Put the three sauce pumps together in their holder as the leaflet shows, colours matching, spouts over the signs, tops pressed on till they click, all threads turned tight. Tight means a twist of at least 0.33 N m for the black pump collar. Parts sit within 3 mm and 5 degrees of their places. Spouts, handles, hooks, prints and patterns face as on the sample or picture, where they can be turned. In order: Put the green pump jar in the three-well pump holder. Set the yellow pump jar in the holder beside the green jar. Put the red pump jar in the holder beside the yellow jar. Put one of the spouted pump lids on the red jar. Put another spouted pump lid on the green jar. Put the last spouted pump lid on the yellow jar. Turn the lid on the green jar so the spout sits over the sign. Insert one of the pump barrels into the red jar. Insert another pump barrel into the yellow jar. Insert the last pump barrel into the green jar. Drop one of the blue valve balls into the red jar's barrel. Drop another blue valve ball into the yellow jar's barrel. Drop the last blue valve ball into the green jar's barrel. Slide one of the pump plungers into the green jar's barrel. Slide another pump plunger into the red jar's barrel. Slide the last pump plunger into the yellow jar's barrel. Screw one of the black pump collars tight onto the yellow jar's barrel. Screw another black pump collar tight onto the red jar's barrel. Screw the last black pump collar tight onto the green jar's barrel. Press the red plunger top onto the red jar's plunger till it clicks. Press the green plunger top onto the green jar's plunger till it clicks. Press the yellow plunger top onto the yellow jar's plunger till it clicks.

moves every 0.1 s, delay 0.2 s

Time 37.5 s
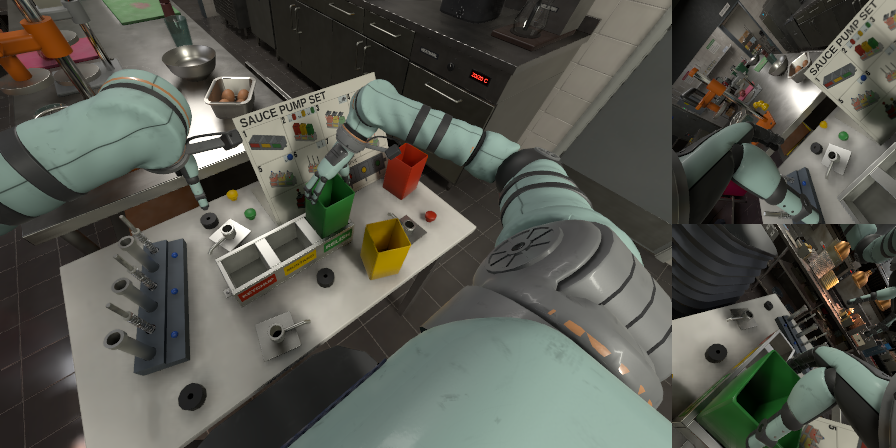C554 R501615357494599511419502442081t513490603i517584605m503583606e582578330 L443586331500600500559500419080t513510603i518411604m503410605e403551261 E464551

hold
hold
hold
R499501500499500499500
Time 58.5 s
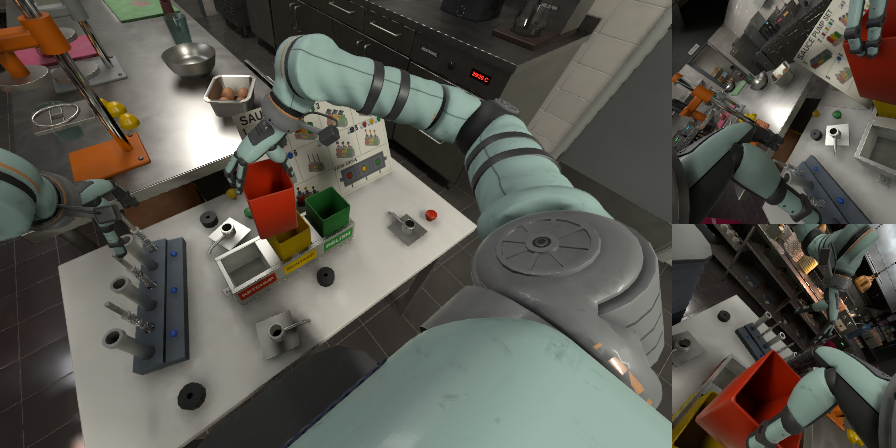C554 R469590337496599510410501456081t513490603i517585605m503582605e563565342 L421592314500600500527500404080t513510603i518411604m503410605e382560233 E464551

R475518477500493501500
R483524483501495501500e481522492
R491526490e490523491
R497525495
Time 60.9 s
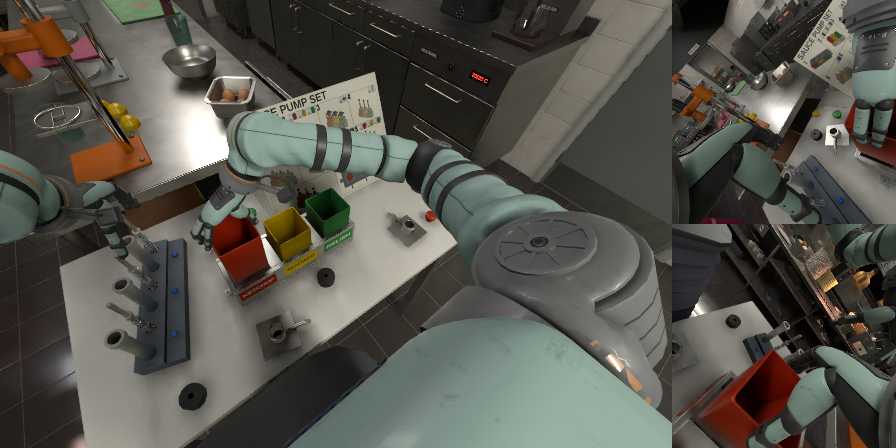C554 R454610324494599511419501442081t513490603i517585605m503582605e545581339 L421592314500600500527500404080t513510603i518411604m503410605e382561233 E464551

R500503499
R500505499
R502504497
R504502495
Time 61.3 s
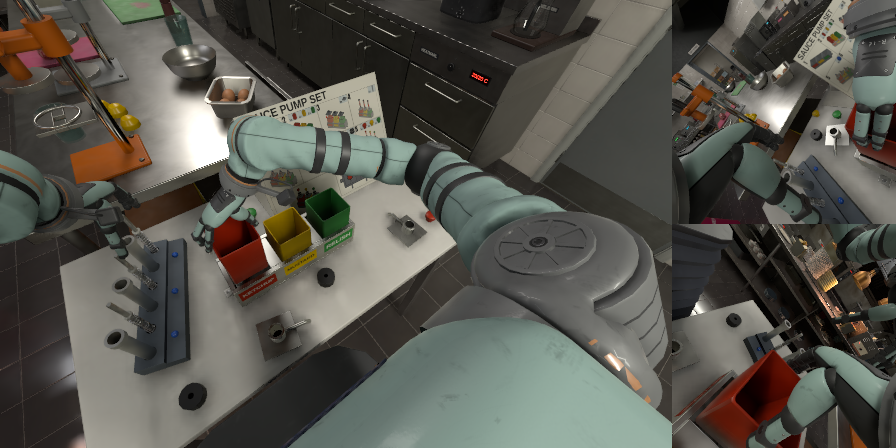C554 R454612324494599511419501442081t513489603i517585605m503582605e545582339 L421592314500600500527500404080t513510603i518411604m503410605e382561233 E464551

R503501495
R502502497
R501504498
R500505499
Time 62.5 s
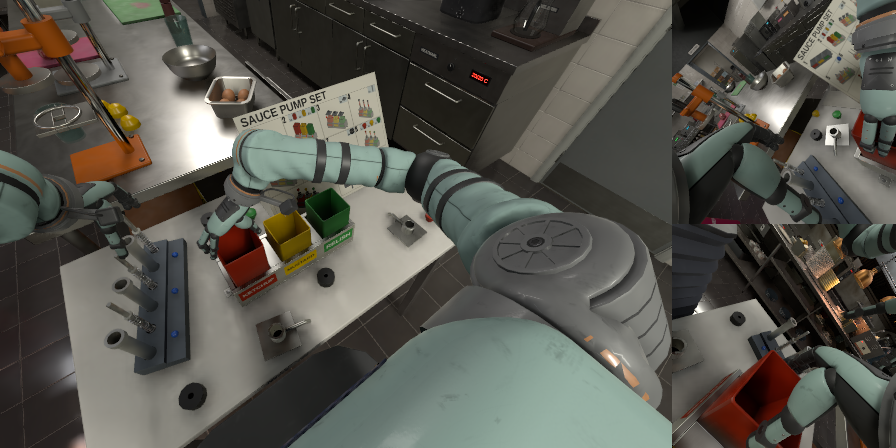C554 R454618324495600508419501442081t513489603i517585605m503582605e545585337 L421592314500600500527500404080t513510603i518411604m503410605e382561233 E464551

R496519505495500496500
R499521501
R500518499
R501513499
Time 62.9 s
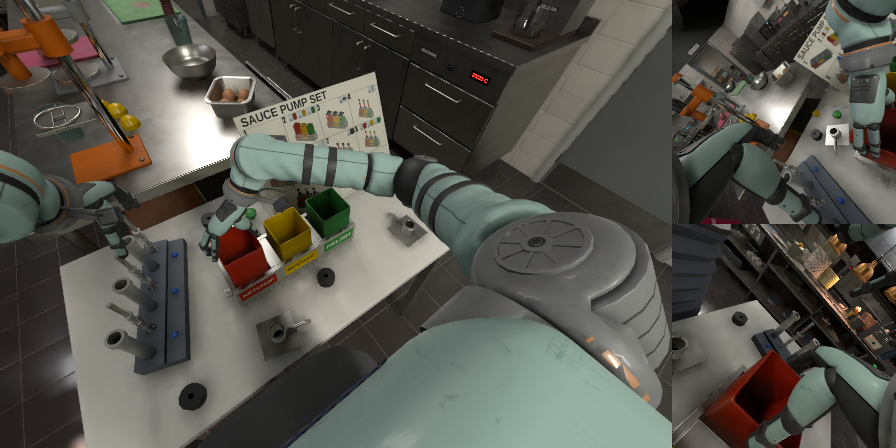C554 R452626326501600499419500441081t513489603i517585605m503582605e541587336 L421592314500600500527500404080t513510603i518411604m503410605e382561233 E464551

R501508499
R501503499
R501500499
hold
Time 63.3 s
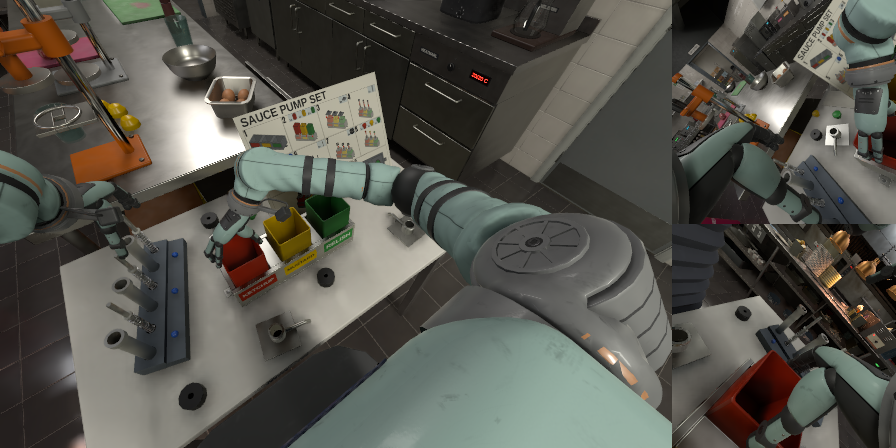C554 R452631326501600499419500441081t513489603i517585605m503582605e541590334 L421592314500600500527500404080t513510603i518411604m503410605e382561233 E464551

hold
Rt499509502i500493501m500495500
Rt499500500i500499500m500499500
R500499499t500499500i500501500m500501500
R500497499t500499500i500502500m500501500
R501494499t500499500i500502499m500502500
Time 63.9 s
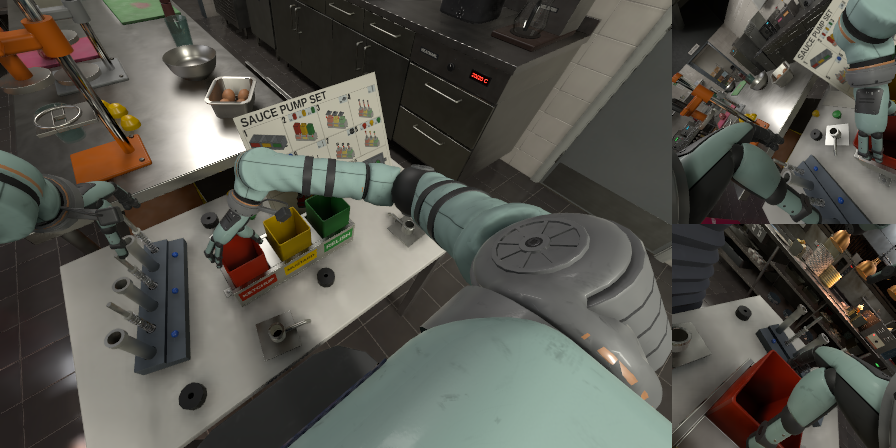C554 R452632326501600499419501442081t513489603i517585605m503583605e541590334 L421592314500600500527500404080t513510603i518411604m503410605e382561233 E464551

R501491499t500499500i500502499m500503500
R501488499t500495497i500509495m500510498
R501488499t500497498i500510495
R500491499t500499499i501507496
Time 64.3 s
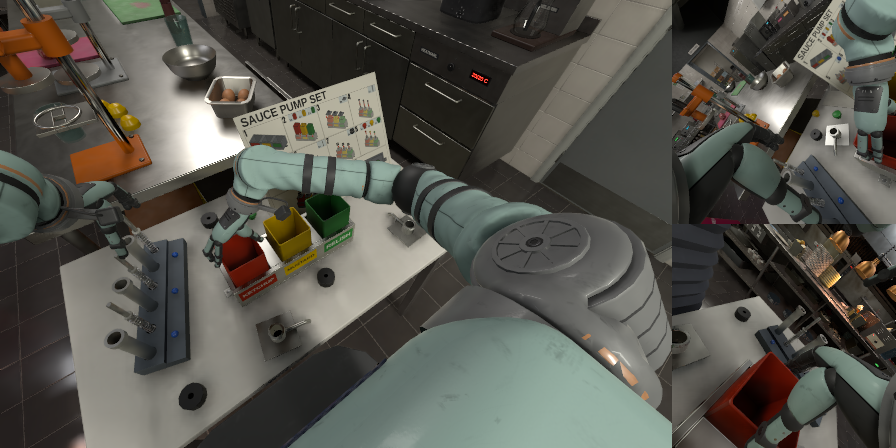C554 R452630326501600499419501442081t512486602i517586605m503585605e541589335 L421592314500600500527500404080t513510603i518411604m503410605e382561233 E464551

R500494499i501502498
Rt500501501
Rt500501500
Ri500503498
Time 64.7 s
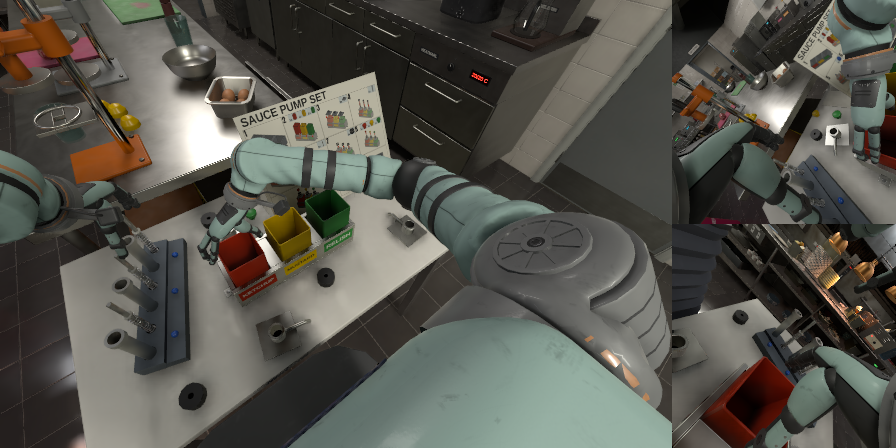C554 R452626326501600499419501442081t512484600i518591603m503594603e541588336 L421592314500600500527500404080t513510603i518411604m503410605e382561233 E464551

hold
R501498500t500503502i500496502m501497502
R501494500t500508504i500491502m501491502
R501488499t500512503i500488501m500487501
R501482498t500513502i500488500m500488500
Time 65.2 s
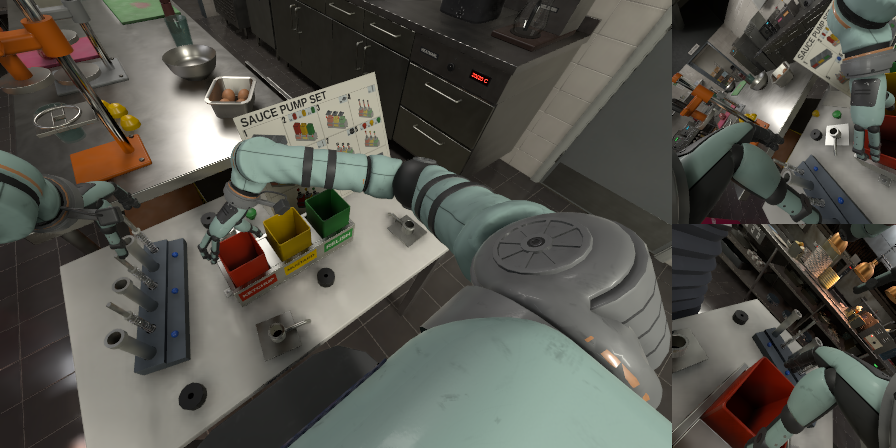C554 R452626326501600499419501442081t512486602i518588605m503592604e541587336 L421592314500600500527500404080t513510603i518411604m503410605e382561233 E464551

R501479497i500497500m500488501
R504483493500498500500t500506500i500497500m500494500
R508492487500495500500t500505500m500495500
R513501479500488500500i500498500m500499500e503506497
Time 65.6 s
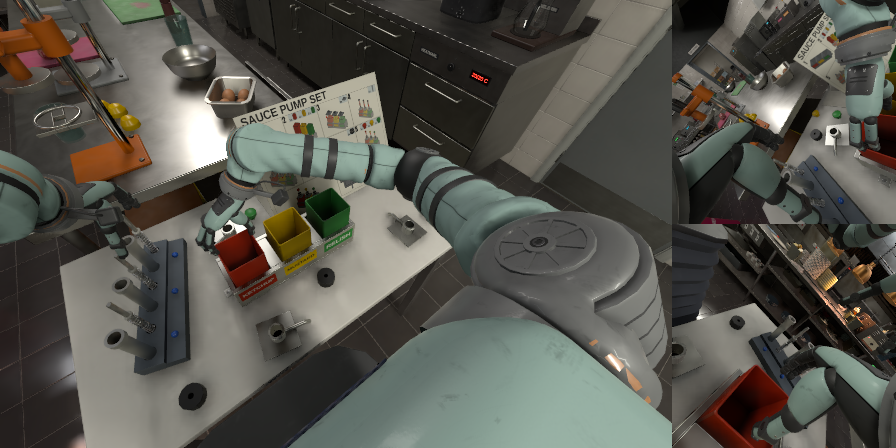C554 R452619326501600500419501441065t513499604i518577606m503577605e541584338 L421592314500600500527500404080t513510603i518411604m503410605e382561233 E464551

R518509472500480500500t500510501i500494500m500497500
R521517466499472500500t500503500i500499500m500499500
R523523463499467500500t500499500
R524527462500465500500t500497500m500501500
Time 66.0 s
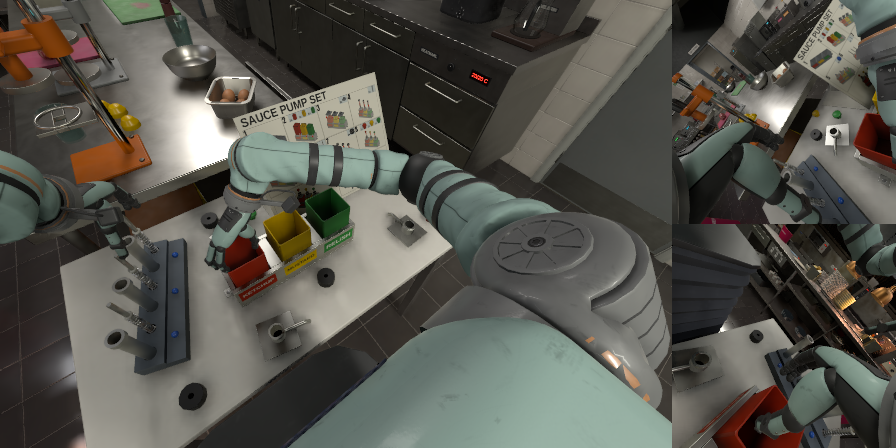C554 R458621316501600500435501424054t513506605i517572606m504574605e543585337 L421592314500600500527500404080t513510603i518411604m503410605e382561233 E464551

R524530463500464500500t500498500
R521531468500466500500
R517531473499470500500
R513528480500478500500e491517487
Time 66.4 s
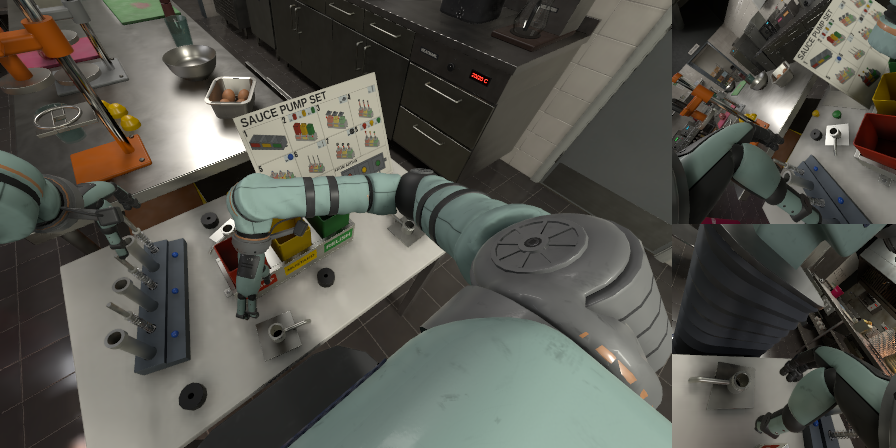C554 R469634300500600500483500401057t513505605i518574606m504574605e542592333 L421592314500600500527500404080t513510603i518411604m503410605e382561233 E464551

R509524487500486500500
R505519492500492500500
R502513496500496500500
R502508498
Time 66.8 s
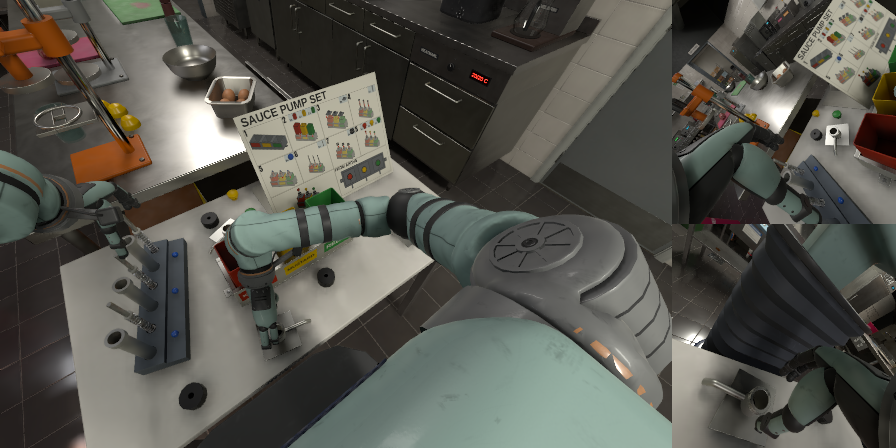C554 R474646292500600500513500401057t513505605i518574606m504574605e539599328 L421592314500600500527500404080t513510603i518411604m503410605e382561233 E464551

R501503499
hold
hold
R500504499t500502500i500498500m500497500
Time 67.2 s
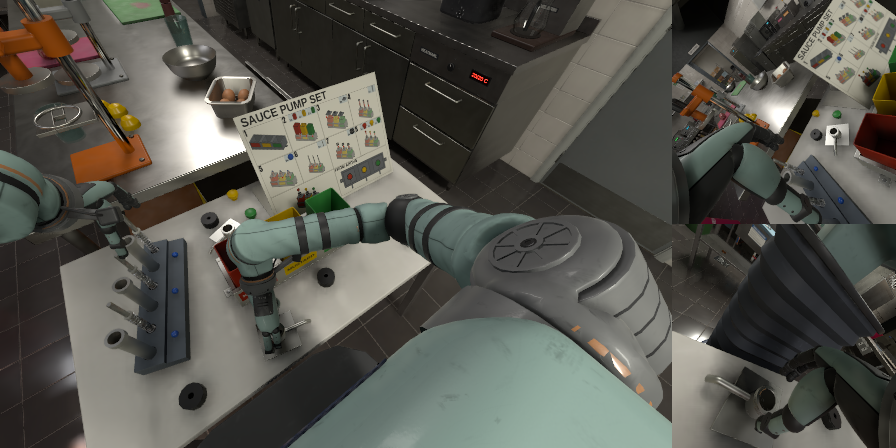C554 R474650292500600500515500401057t513505605i518574606m504574605e538601326 L421592314500600500527500404080t513510603i518411604m503410605e382561233 E464551

R500510499t500504500i500496500m500495500
R500512499m500495500
R500512499t500504500i500496500m500495500
R500509499t500504500i500495500m500495500
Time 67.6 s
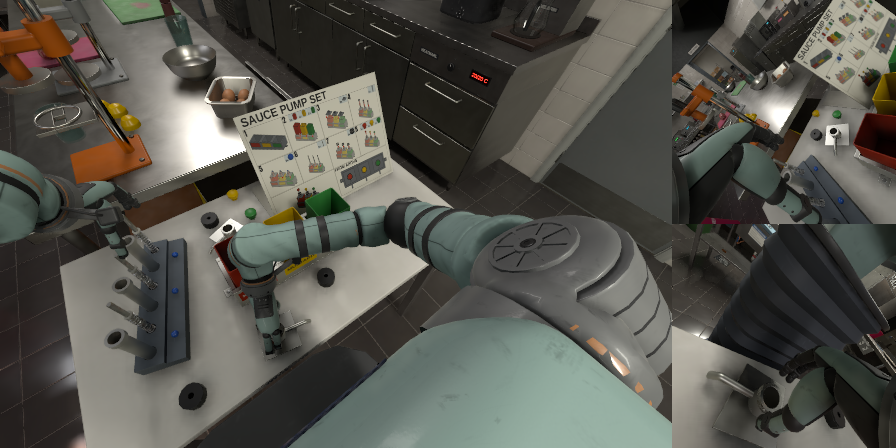C554 R473653292500600500515500401052t513507605i517571606m504571605e538602325 L421592314500600500527500404080t513510603i518411604m503410605e382561233 E464551

R500504499m500495500
Rt500504500i500495500m500495500
R501499500t500504500i500495500m500495500
Rt500504500i500494500m500495500
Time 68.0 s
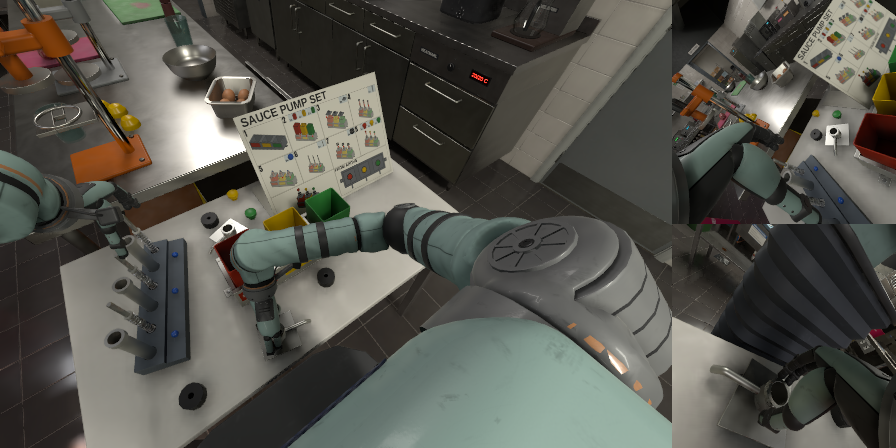C554 R473657292500600500515500401042t513511605i517566606m504565605e538604323 L421592314500600500527500404080t513510603i518411604m503410605e382561233 E464551

Rt500504500i500494500m500495500
Rt500505500i500494500m500495500
Rt500505500i500494500m500495500
Rt500500499i500499500m500495500
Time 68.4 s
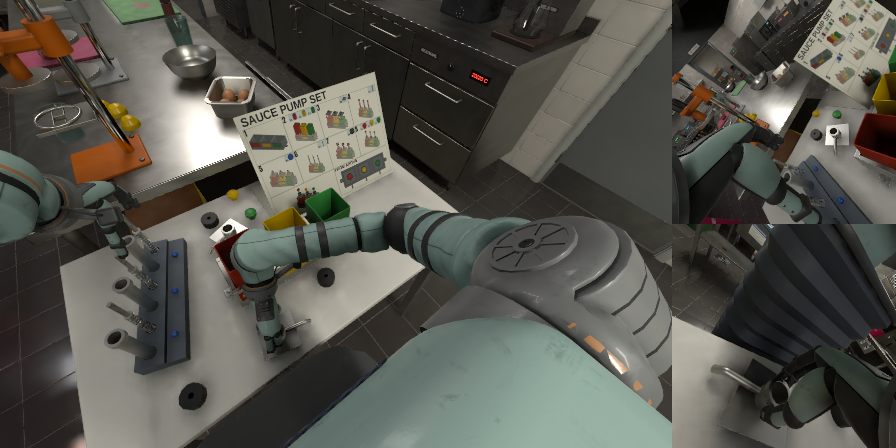C554 R473657292500600500515500401032t513515605i517560606m504559605e538604323 L421592314500600500527500404080t513510603i518411604m503410605e382561233 E464551

Rt500506499i500496499m500499500
Rt501514497i500491497m500498498
R501498499t501520496i500488497m500497498
R501494499m500496498
R500487499i499488497m500495499
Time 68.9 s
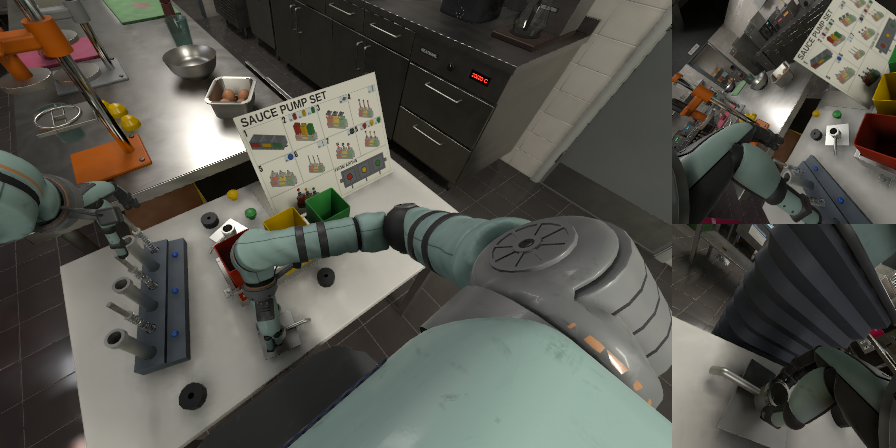C554 R473657292500600500515500401029t513515604i518558606m504557605e538604323 L421592314500600500527500404080t513510603i518411604m503410605e382561233 E464551

R500477499t502519495i499487496m500494498
R500466500500502500500
R499457502500511500500t502520495i499486496
R498452504500521500500e512483514
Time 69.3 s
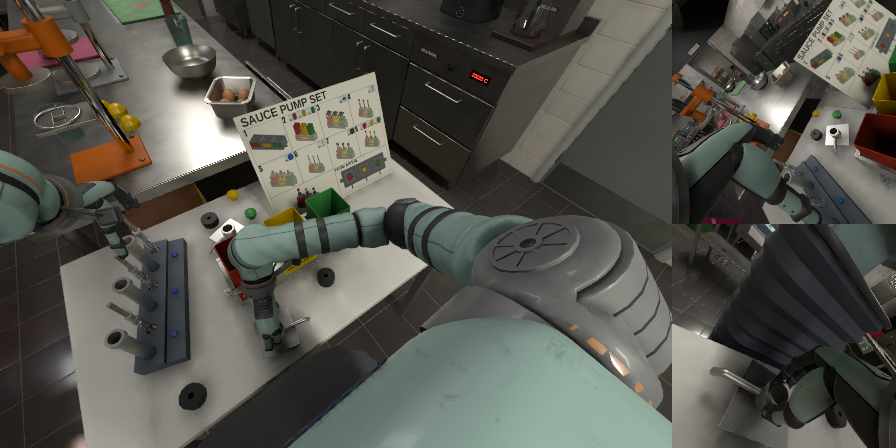C554 R473652292500600500515500401028t512517604i518558606m503557605e538601326 L421592314500600500527500404080t513510603i518411604m503410605e382561233 E464551

R494450510500530500500
R491452516500536500500
R486458523499537500500
R482466529499536500500
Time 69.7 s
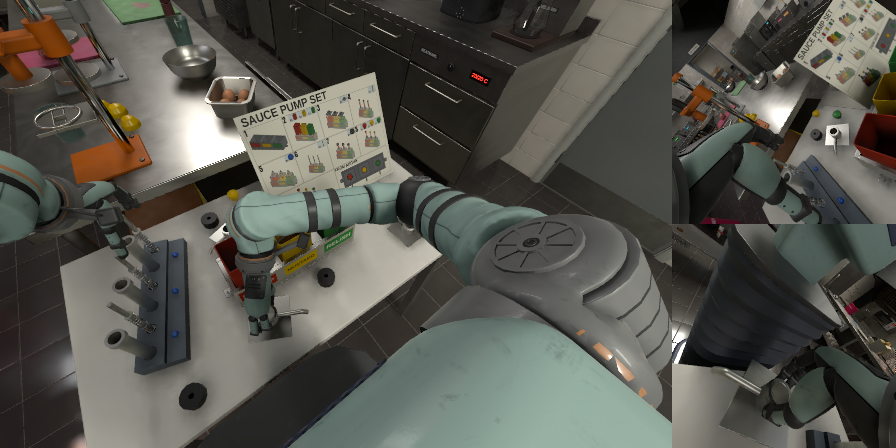C554 R472632295500600501485501401027t512517604i518558606m503557605e543593332 L421592314500600500527500404080t513510603i518411604m503410605e382561233 E464551

R478475535500537500500
R476482539500537500500e502493504
R477488538500534500500
R479494534501529500500
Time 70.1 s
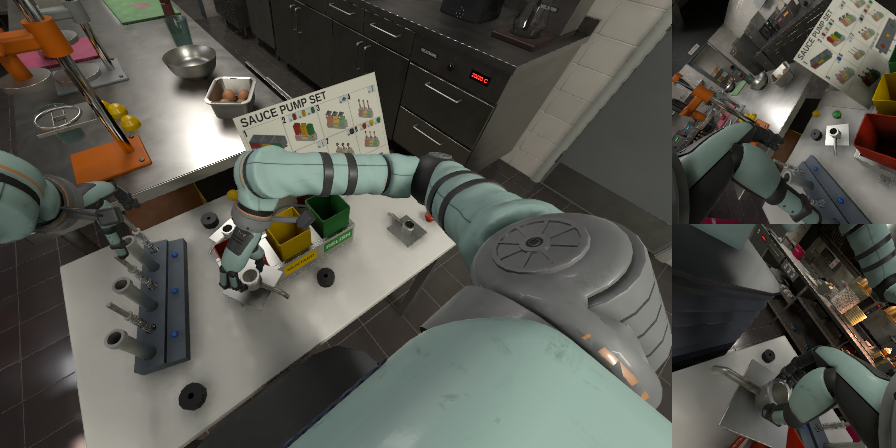C554 R464617307500600500434500425027t512517604i518558606m503557605e547585337 L421592314500600500527500404080t513510603i518411604m503410605e382561233 E464551

R483500528501520500500
R487505521501512500500
R493508513501506500500
R497510505
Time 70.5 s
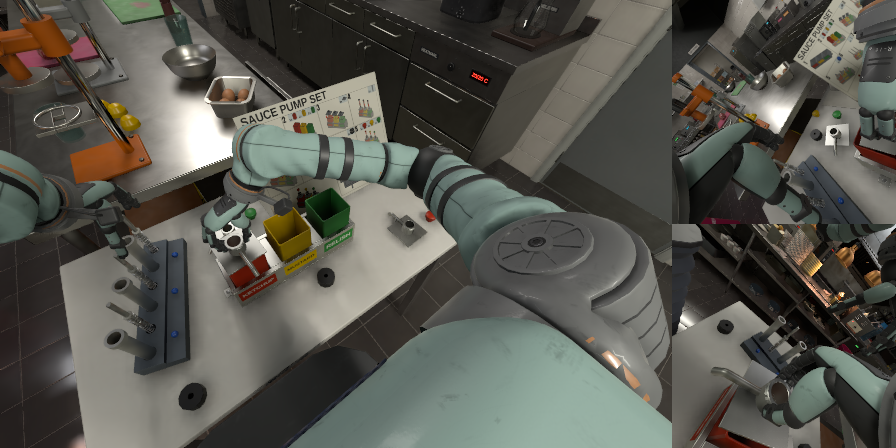C554 R454614323501600499409500459027t512517604i518558606m503557605e546583338 L421592314500600500527500404080t513510603i518411604m503410605e382561233 E464551

R499508501
R500503499
R501500499
hold
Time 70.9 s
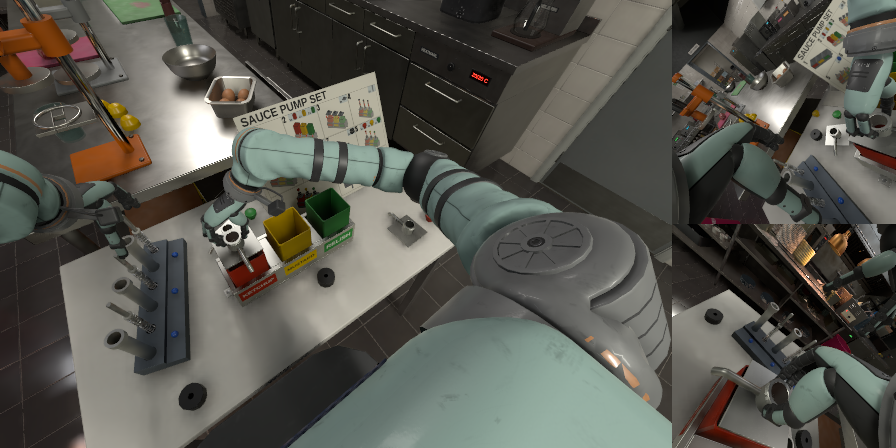C554 R452618327501600500407500464027t512517604i518558606m503557605e545585337 L421592314500600500527500404080t513510603i518411604m503410605e382561233 E464551

hold
hold
R500501499499500501500
R500503499498500501500
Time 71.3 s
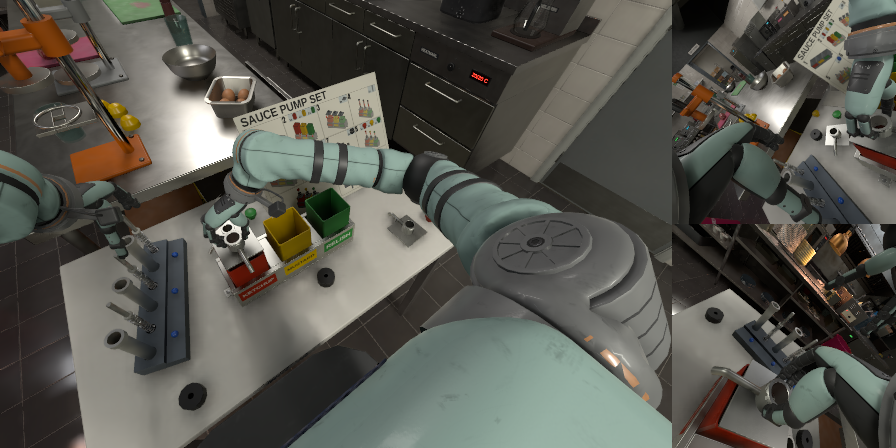C554 R452619327501600500407500464027t512517604i518558606m503557605e545585337 L421592314500600500527500404080t513510603i518411604m503410605e382561233 E464551

R501505499498499500500
R501505499498499499500
R500503499
R500501499499500500500
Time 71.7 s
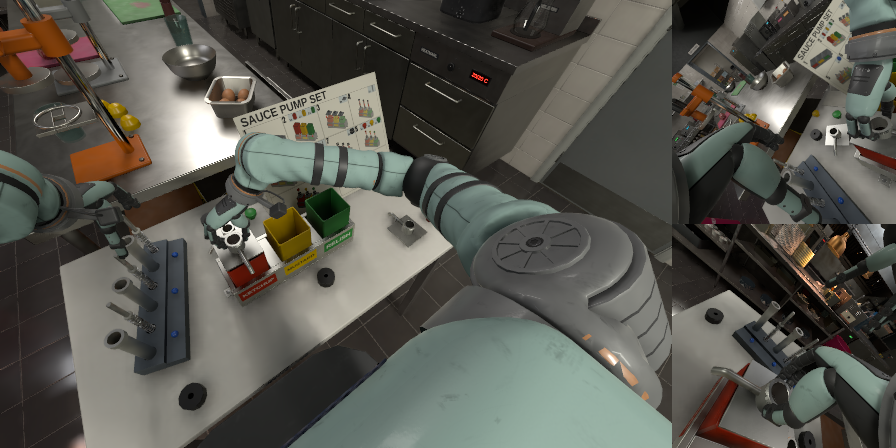C554 R452621327500600498407499464027t512517604i518558606m503557605e545587336 L421592314500600500527500404080t513510603i518411604m503410605e382561233 E464551

hold
hold
hold
Rt501510498i499493498m501497499
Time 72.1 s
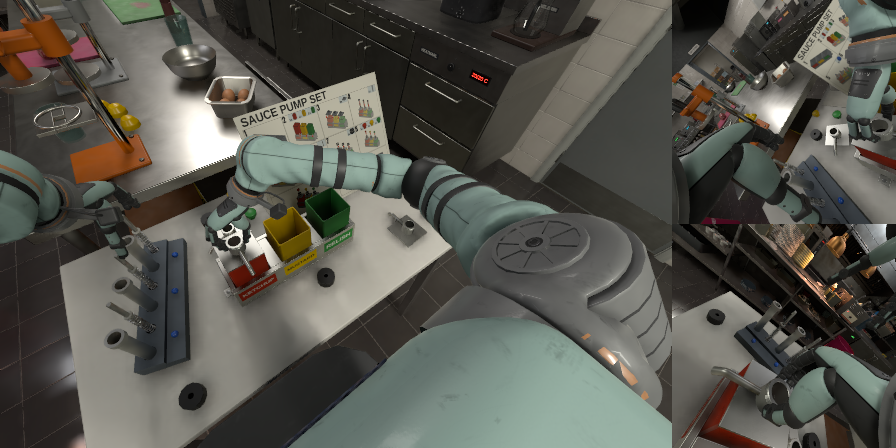C554 R452622327500600496407499463027t512517604i518558606m503557605e545587336 L421592314500600500527500404080t513510603i518411604m503410605e382561233 E464551

Rt499500500i500499500m500499500
Rt500499500i500501500m500501500
R501497499t500499500i500502500m500502500
R501493499t500499500i500502500m500503500
R501489499t500498500i500503500m500503500
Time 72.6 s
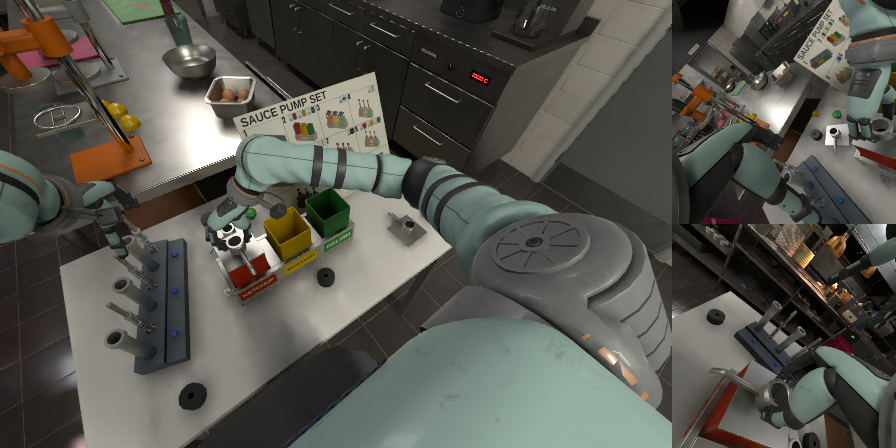C554 R452622327500600496407499463031t512515605i518559606m503558605e545587336 L421592314500600500527500404080t513510603i518411604m503410605e382561233 E464551

R507486501t500493500i500509500m500509500
R514485504500501500500t500488500i500514500m500514500
R526488509500503500500t501491500
R537492513500506500500t501495500
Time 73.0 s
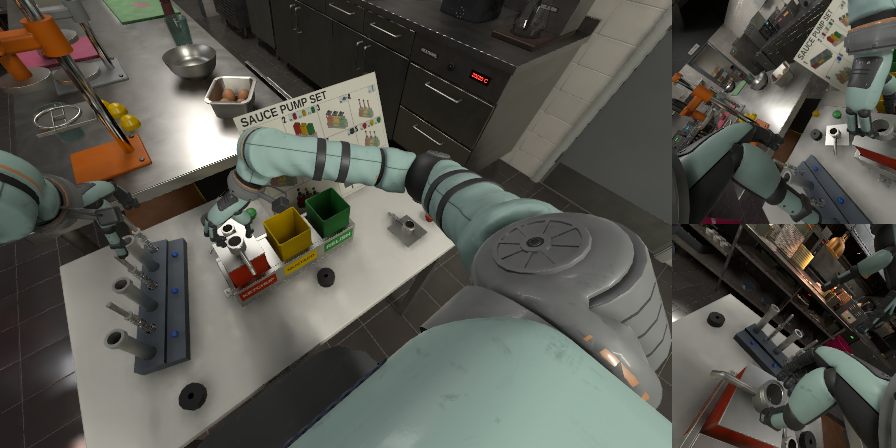C554 R454618327500600496407499464041t512511605i518565606m503564605e546585337 L421592314500600500527500404080t513510603i518411604m503410605e382561233 E464551

R544495516500511500500i500502499e546495495
R549499517500514500500e551494490
R551501517501516500500t500501500e553490487
R551502517501518499500e551487484
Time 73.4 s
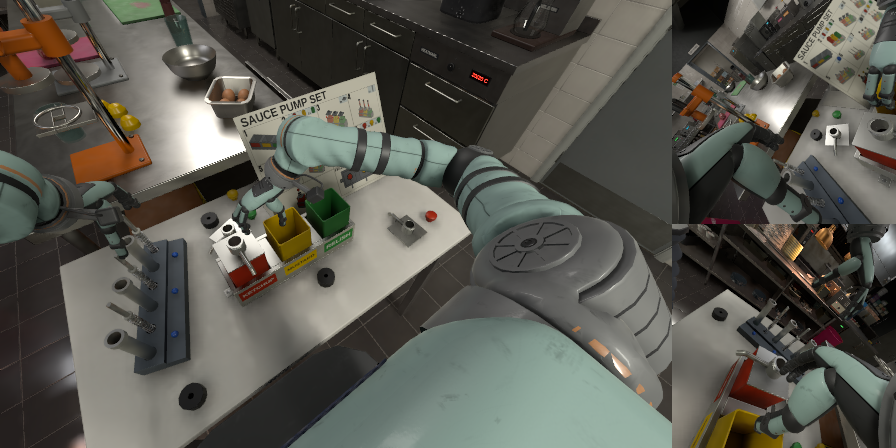C554 R471615334499600496403498476057t513504605i518574605m503573605e562582337 L421592314500600500527500404080t513510603i518411604m503410605e382561233 E464551

R549503518500519499500
R549503518500518499500
R549504517501518499500
R550504517501518499500
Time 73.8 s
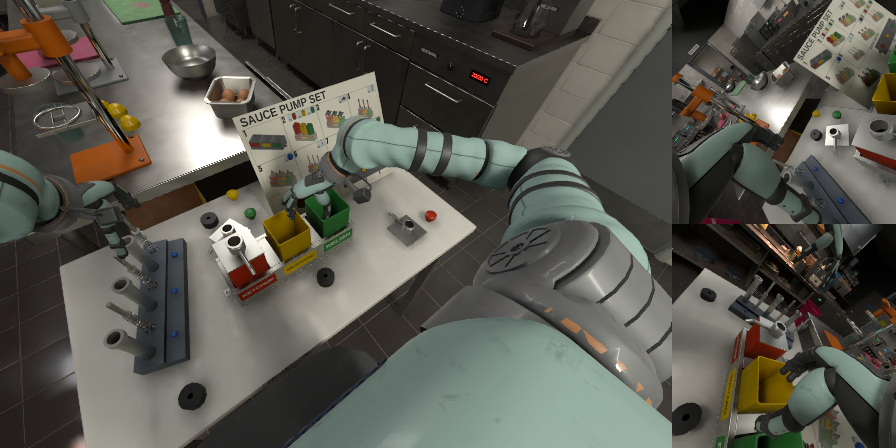C554 R493617342498600497400499504057t513504605i518574605m503574605e585576329 L421592314500600500527500404080t513510603i518411604m503410605e381561233 E464551

R550504517501518499500e533473475
R549505517501518499500e528470476
R549506517500518499500e523468478
R549507517500519499500e518473480
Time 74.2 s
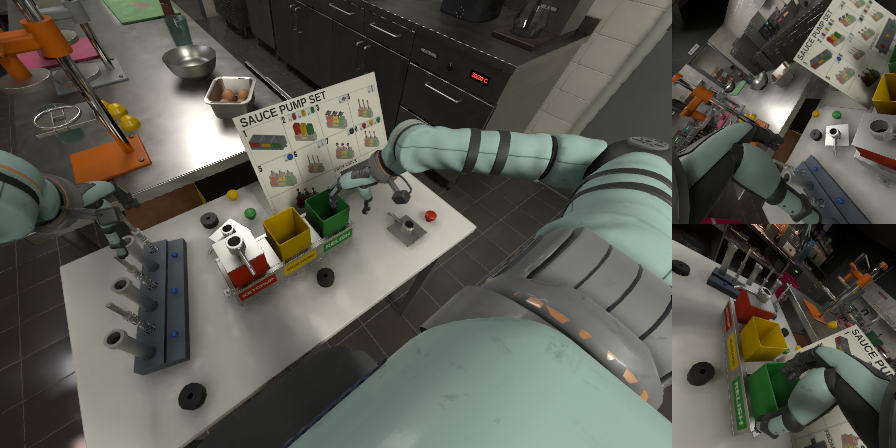C554 R515619350498600498405499531057t513505605i518574605m503574605e603564318 L420592314500600500527500404080t513510603i518411604m503410605e381561233 E464551

R549511517501519499500e515482480 Le500501500
R548515516501518499500e512493480
R546521516501518498500e512508483
R542526515501518498500
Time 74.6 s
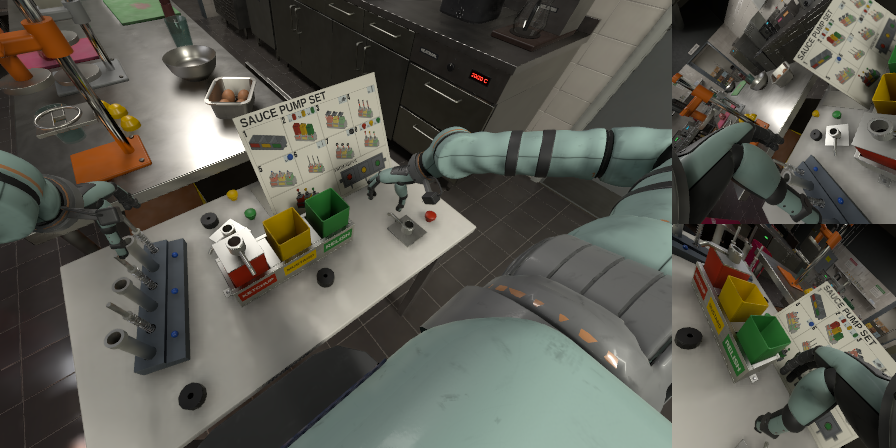C554 R536624359498600499417499556057t513505605i518574605m503574605e611552309 L420592314500600500527500404080t513510603i518411604m503410605e381561233 E464551

R535531511500515499500
R526535507500511499500
R516533504500507499500
R509528502501504499500
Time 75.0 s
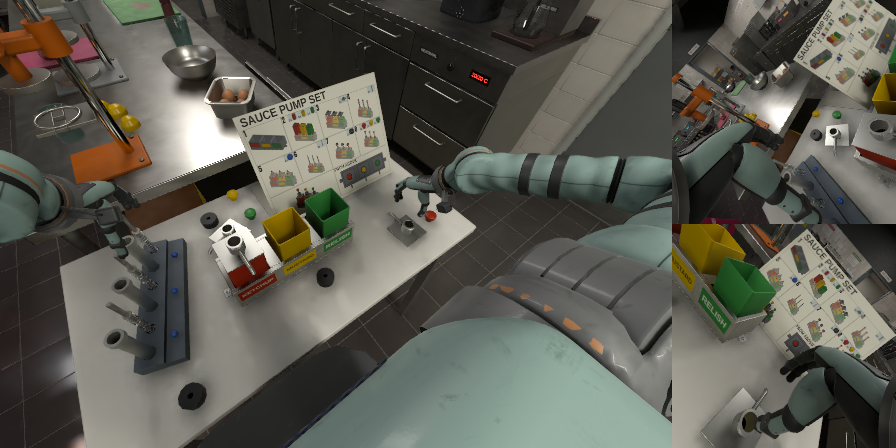C554 R553636365499600499433500574057t513505605i518574605m503574605e615558302 L420592314500600500527500404080t513510603i518411604m503410605e381561233 E464551

R504520500501502500500
R501513499500501500500
R500507499
R500503499
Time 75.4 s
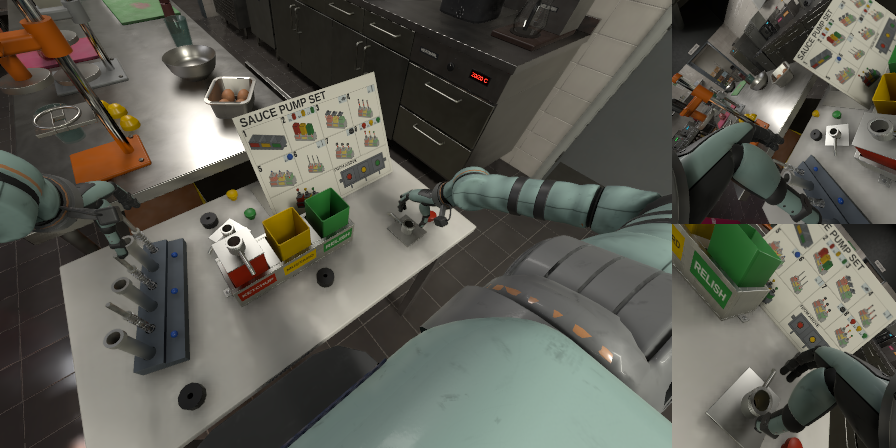C554 R557648366500600500437500578057t513505605i518574605m503574605e615569300 L420592314500600500527500404080t513510603i518411604m503410605e381561233 E464551

hold
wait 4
R499498498
hold
hold
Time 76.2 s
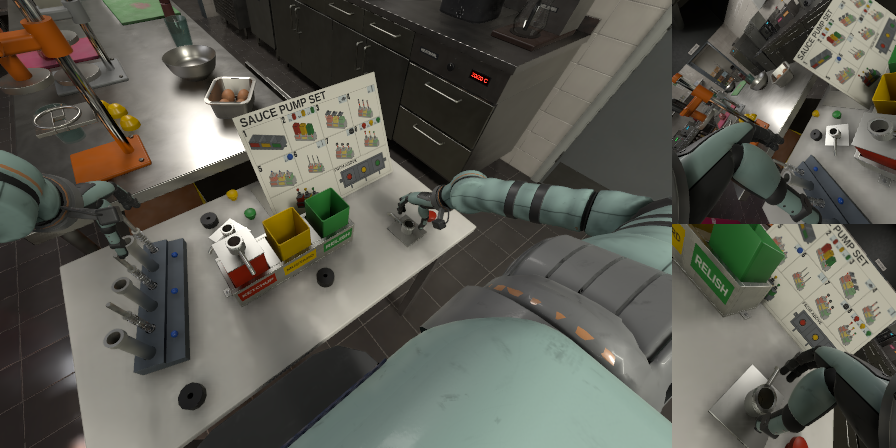C554 R557650366500600500437500578057t513505605i518574605m503574605e614571300 L420592314500600500527500404080t513510603i518411604m503410605e381561233 E464551

hold
R500503499t500504500i500494500m500495500
R500509499
R500511499t500504500i500494500m500495500
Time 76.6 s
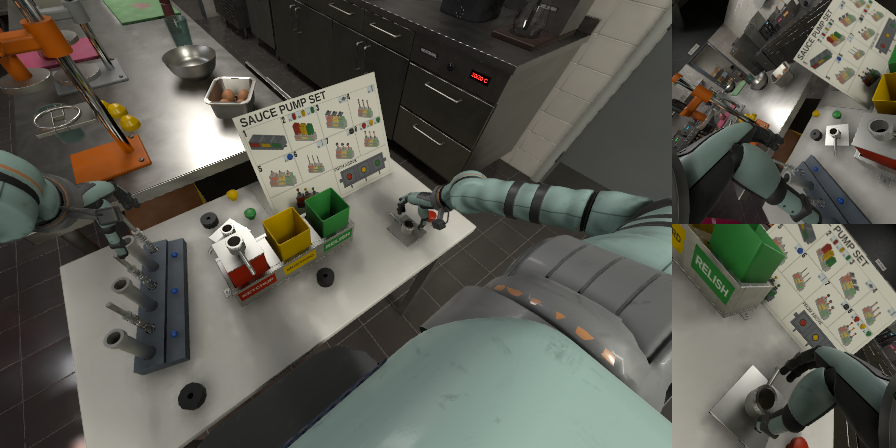C554 R557650366500600500437500578057t513505605i518574605m503574605e614571299 L420592314500600500527500404080t513510603i518411604m503410605e381561233 E464551

R500512498t500504500i500494500m500495500
R499508498t500504500i500495500m500495500
R500504499t500504500i500495500m500495500
Rt500504500i500495500m500495500
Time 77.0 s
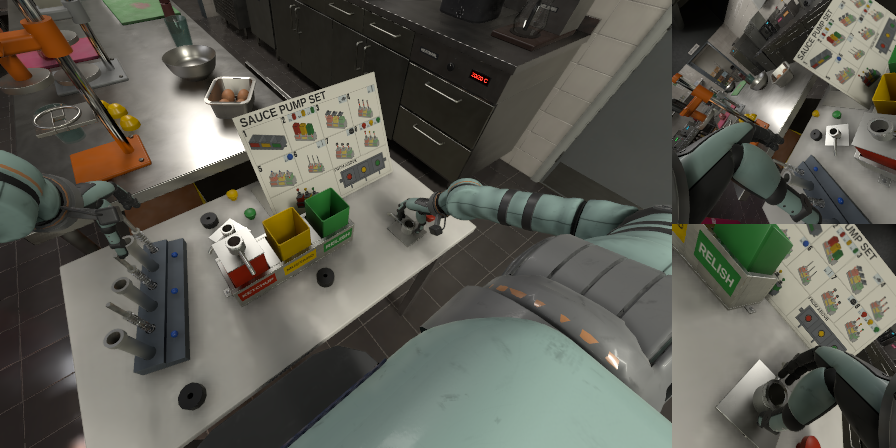C554 R557656366500600500437500578045t513509605i518566605m503567605e613576299 L420592314500600500527500404080t513510603i518411604m503410605e381561233 E464551

Rt500504500i500496500m500495500
Rt500504500i500496500m500495500
Rt500504500i500496500m500495500
Rt500505500i500496500m500495500
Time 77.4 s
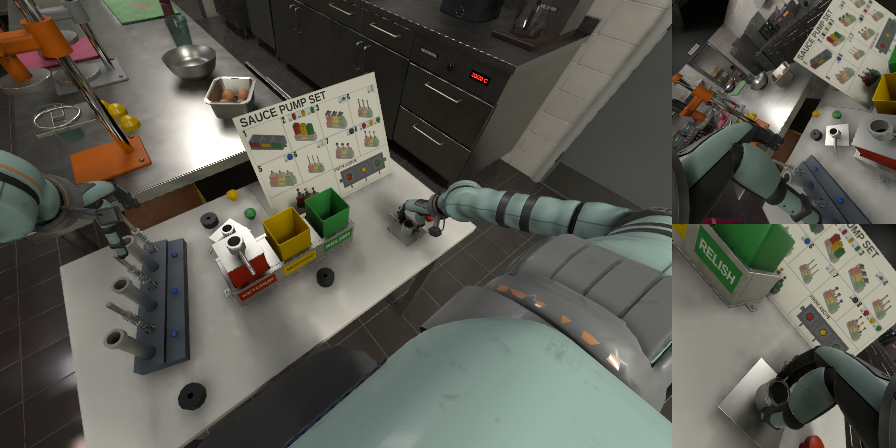C554 R557657366500600500437500578034t513514605i518561605m503561605e612577299 L420592314500600500527500404080t513510603i518411604m503410605e381561233 E464551

Rt499500500i500501500m500495500
Rt500507498i500497499m500499499
Rt501515497i500492498m501497498
Rt501519496i499490498m501496498
R499497499t501514497i499492498
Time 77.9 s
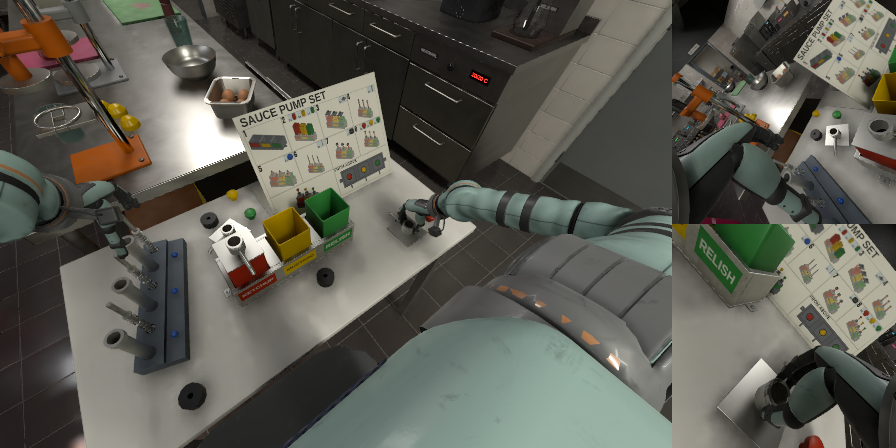C554 R557657366500600500437500578030t513516604i518559605m503558605e612577299 L420592314500600500527500404080t513510603i518411604m503410605e381561233 E464551

R499493499i499491498
R499488499t501514497m500494498
R499478498500498500500
R496467498500493500500e505471507
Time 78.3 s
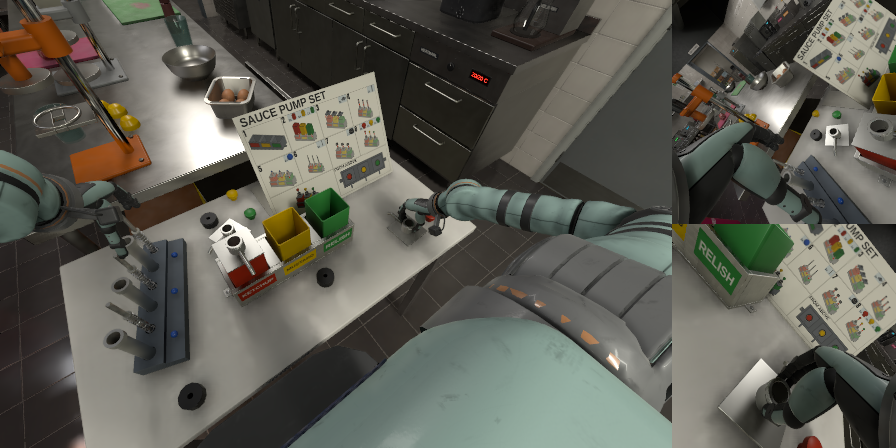C554 R557655366500600500437500578028t513517604i518558605m504558605e613576299 L420592314500600500527500404080t513510603i518411604m503410605e381561233 E464551

R491459498500485500500t501516496i500490497e502457514
R485455497500477500500t501518496i500489497m500493498e496454520
R476455497500471500500t501519495i500488497
R468458496500467500500
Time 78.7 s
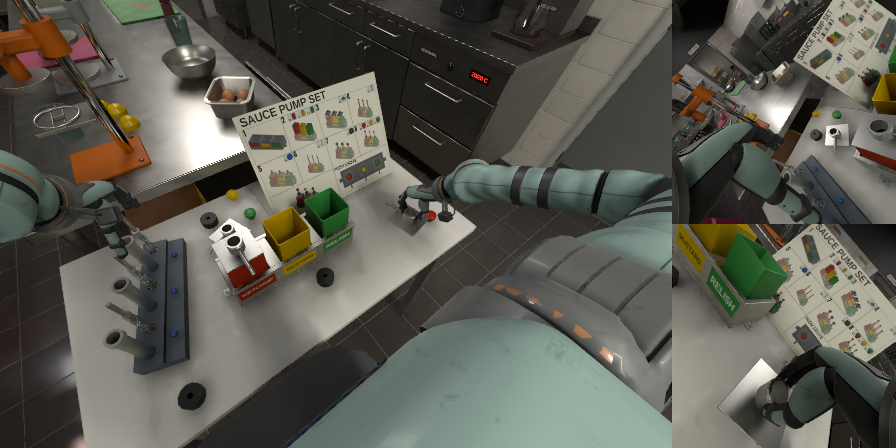C554 R554641366500600500425500567028t513517604i518558605m503558605e614563303 L420592314500600500527500404080t513510603i518411604m503410605e381561233 E464551

R462463495500465501500
R458468494500465501500
R454474494500466501500
R451479494500466501500
